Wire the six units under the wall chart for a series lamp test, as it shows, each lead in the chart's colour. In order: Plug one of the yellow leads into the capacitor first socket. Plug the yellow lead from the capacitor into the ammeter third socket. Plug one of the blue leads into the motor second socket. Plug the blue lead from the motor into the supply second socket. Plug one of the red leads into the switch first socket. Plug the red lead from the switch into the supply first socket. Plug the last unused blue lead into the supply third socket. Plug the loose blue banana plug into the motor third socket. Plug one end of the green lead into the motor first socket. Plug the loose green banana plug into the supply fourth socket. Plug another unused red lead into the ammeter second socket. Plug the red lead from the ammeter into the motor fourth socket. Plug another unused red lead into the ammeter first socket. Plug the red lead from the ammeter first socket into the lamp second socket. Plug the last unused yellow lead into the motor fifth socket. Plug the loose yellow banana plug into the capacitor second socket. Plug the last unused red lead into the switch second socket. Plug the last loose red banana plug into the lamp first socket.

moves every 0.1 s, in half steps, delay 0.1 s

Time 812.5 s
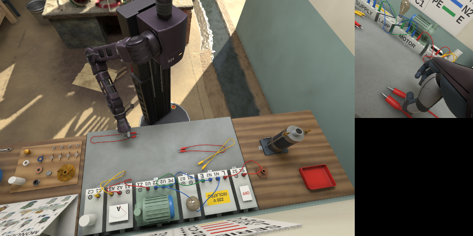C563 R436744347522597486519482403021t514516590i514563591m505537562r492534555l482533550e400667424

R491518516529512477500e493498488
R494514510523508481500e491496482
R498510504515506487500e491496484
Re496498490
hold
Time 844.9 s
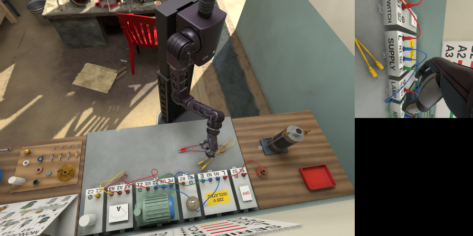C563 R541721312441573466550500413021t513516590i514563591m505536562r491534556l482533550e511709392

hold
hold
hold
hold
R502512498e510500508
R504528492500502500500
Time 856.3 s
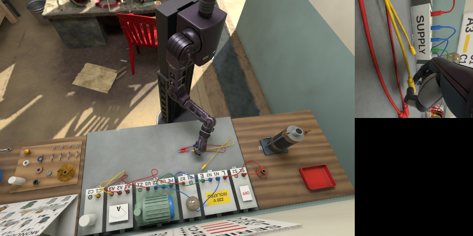C563 R529750325436574480521492403003t516525592i516545592m505537553r492534548l482533543e504710403

R459502572508514504500t501521485i506478479l500501500
R459502572508514504500t501523482i506476476r500501499l500501500
R461504568506514504500t501521484i506478479
R465506564506514504500t500517487i505480483l500501499
R474510547504510502500t499512491i504484487r499501499
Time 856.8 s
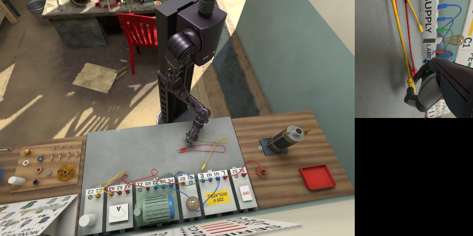C563 R519751343432573493509499400004t516525592i516545592m505538552r492535547l482535543e499708417

R487518527502506502500t498509493i503487490
R496522510
R502520502
R502512500502500500500e496502490
hold
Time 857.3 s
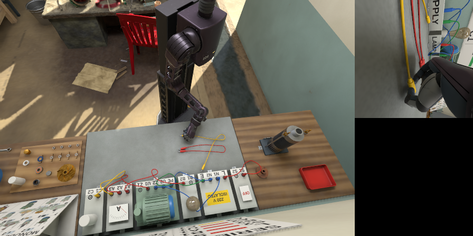C563 R517755346432573495507500400004t514525591i516545592m505538552r491536546l482535542e498707419

hold
R502500500
hold
hold
hold
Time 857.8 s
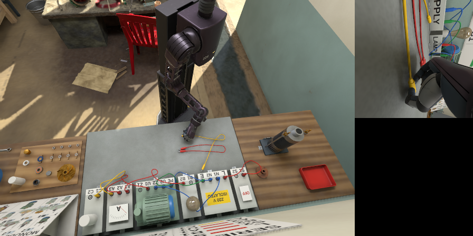C563 R517755346432573496507501400004t514525591i516545592m505538552r491536546l482535542e497708418

Rt500504498i502492496
Rt501500500i500499500
Rt500498500i499502500
Rt500495500i498505500
Rt500491499i498514499m500499502r500500501l500500501
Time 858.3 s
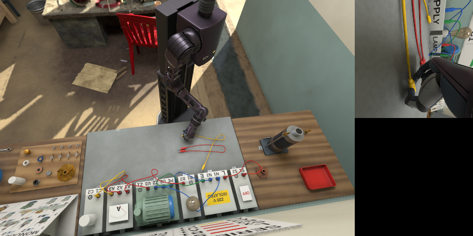C563 R517755346432573496507501400007t513523591i516547592m505538552r491536546l482535542e497708418

Rt499486500i497520498m500499506r500499503l500499502
Rt500494499m500499507r500498506l501498505
Rt500499500i499506500m500499506r500499504l500499503
Rt500503499i500499500m500500504l501498503
Rm500500503r500500502l501499502
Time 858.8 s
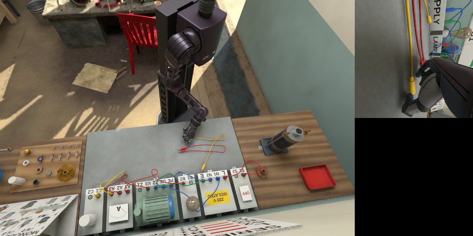C563 R517755346432573496507501400024t513514591i513565591m505536560r491534551l482533546e497708418

Ri500498500l501499502
Rt500501500
Rr500500502l500500501
R502498500l500500501
R502494500l500500501
R502488500r500500501
R502478502l500501501e509496514
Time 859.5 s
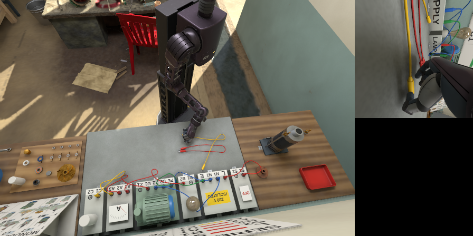C563 R517754346432573496507501400021t513516590i514563591m505536562r491534555l482532549e497707418

R502468502e515496521
R502462502e517496521
R500464500e515496517
R500472500e511498514
hold
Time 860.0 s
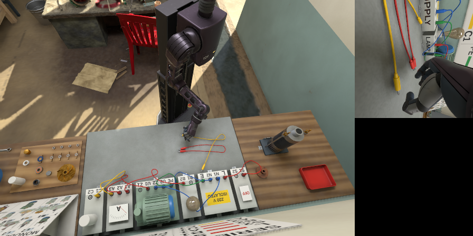C563 R517746346432573496507501400021t513516590i514563591m505536562r491534555l482533550e501706423

hold
hold
R504494490502492498500
R505490478506482496500e471502477
R506484462514468491500e456504460
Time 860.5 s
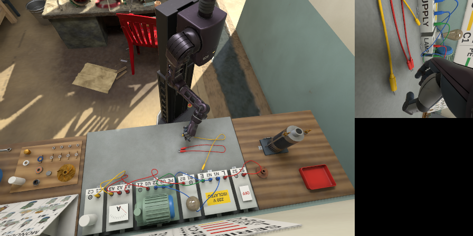C563 R517745344433574493513502401021t513516590i514562591m505536562r491534555l482533550e499707421

R508478450522454489500e460504460
R509474440526442489500e454502448
R509472440524436491500
R510474446522432493500
R510476456522430497500
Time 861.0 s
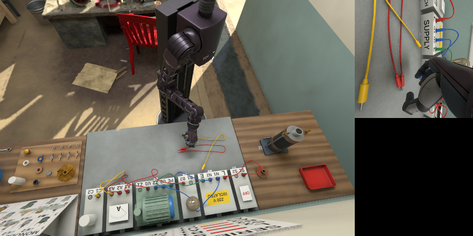C563 R519739329446582478559518422021t513516590i514562591m505536562r491534555l482533550e484706405

R511480468522430501500e412464406
R509484474520428503500e414452404
R507490482520430505500e424446409
R507490488518430507500e428430403
R506494496517430511500e440426407
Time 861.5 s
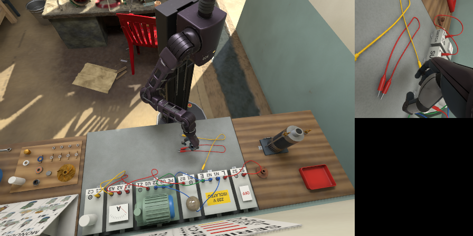C563 R522735322462585464592531476021t513516590i514562591m505536562r491534555l482533550e464694381

R506496502517430513500e454420406
R506498508519430517500e470424411
R505500514519432519500e489436422
R505504520519432521500e503444430
R505506526521432521500e513446429
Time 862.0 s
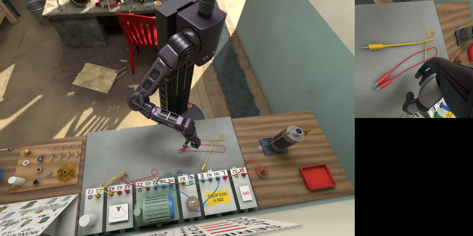C563 R524734324474586456581544538021t513516590i514562591m505536562r491534555l482533550e458677360

R505510530523434525500e525452433
R504512536525438527500e537470442
R506516542529442529500e548488452
R504520548535446528500e558498455
R506526552545452528500e570492451
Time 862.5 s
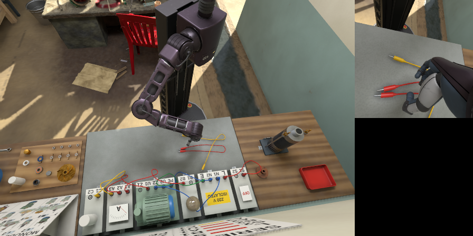C563 R524737333476590462541544580021t513516590i514562591m505536562r491534555l482533550e466670348

R506532554551462526500e580484446
R504536548553476522500e578488457
R502536540551490516500e569500473
R499530530538500508500e550508488
R501520520526504503500e530508497
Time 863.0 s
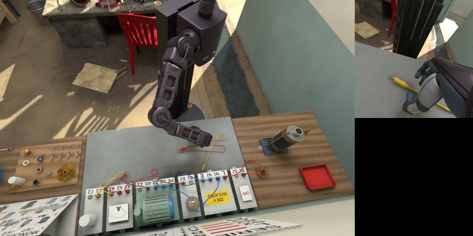C563 R525747346465594499514506599021t513516590i514562591m505536562r491534555l482533550e487669336

R500510510
R500502504504502500500
R500500502
hold
hold
R490508504500500502500t501505500i501495500e500498498
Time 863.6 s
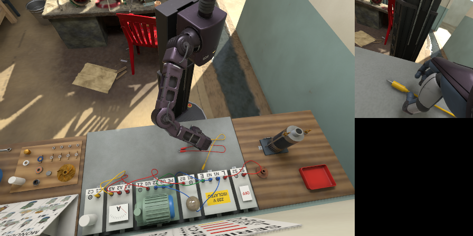C563 R525748347465593505516501599021t513516590i514562591m505536562r491534555l482533550e488670337

R480518507502502502500e500496496
R476528507e502496496
R478530507500502502500i500495500e504502500
R484526505500502502500t500501500i500495500e508502500
R490520504t500498500e508502500
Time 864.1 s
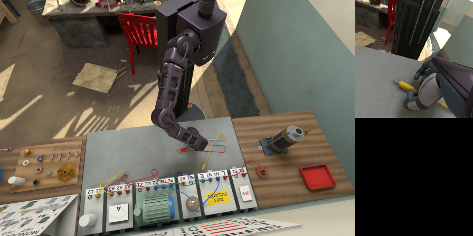C563 R520754348463593506517500599012t514521590i514556591m505536562r491534555l482533550e489670336

R498512502t500496500i501495500e508500498
R500508502i501495500e508500498
hold
Ri500495500
Ri500495500
